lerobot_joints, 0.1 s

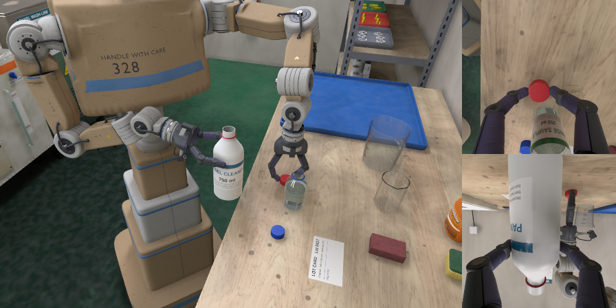R joints 8 -2 -48 112 5 -40 -88, 414 99 165, 71 68 -21, -69 72 0, 69, tips 0 -48 146, 0 37 146. L joints 96 27 -117 79 -67 10 24, 451 280 36, 0 0 -100, 48 88 0, 32, tips 0 25 146, 0 -24 146. Torso joints 587. Camera 1027 -214 690, -70 37 -61, 46 89 1
{"right_j1.pos": 8.0, "right_j2.pos": -1.9, "right_j3.pos": -48.4, "right_j4.pos": 111.5, "right_j5.pos": 4.7, "right_j6.pos": -40.1, "right_j7.pos": -87.9, "right_grip.pos": 55, "right_thumb_x.pos": 0.0, "right_thumb_y.pos": -48.4, "right_thumb_z.pos": 146.1, "right_index_x.pos": 0.0, "right_index_y.pos": 37.2, "right_index_z.pos": 146.5, "left_j1.pos": 96.2, "left_j2.pos": 27.3, "left_j3.pos": -117.2, "left_j4.pos": 78.6, "left_j5.pos": -66.5, "left_j6.pos": 9.6, "left_j7.pos": 23.7, "left_grip.pos": 25, "left_thumb_x.pos": 0.0, "left_thumb_y.pos": 24.9, "left_thumb_z.pos": 146.0, "left_index_x.pos": 0.0, "left_index_y.pos": -23.8, "left_index_z.pos": 146.4, "t1.pos": 586.9}

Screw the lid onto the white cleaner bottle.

{"right_j1.pos": 7.9, "right_j2.pos": -1.8, "right_j3.pos": -48.4, "right_j4.pos": 111.6, "right_j5.pos": 4.7, "right_j6.pos": -40.0, "right_j7.pos": -88.0, "right_grip.pos": 43, "right_thumb_x.pos": 0.0, "right_thumb_y.pos": -22.0, "right_thumb_z.pos": 142.5, "right_index_x.pos": 0.0, "right_index_y.pos": -1.3, "right_index_z.pos": 134.5, "left_j1.pos": 102.6, "left_j2.pos": 26.8, "left_j3.pos": -116.6, "left_j4.pos": 82.8, "left_j5.pos": -70.1, "left_j6.pos": 13.3, "left_j7.pos": 26.8, "left_grip.pos": 14, "left_thumb_x.pos": 0.0, "left_thumb_y.pos": 15.0, "left_thumb_z.pos": 143.2, "left_index_x.pos": 0.0, "left_index_y.pos": -9.3, "left_index_z.pos": 142.3, "t1.pos": 587.3}
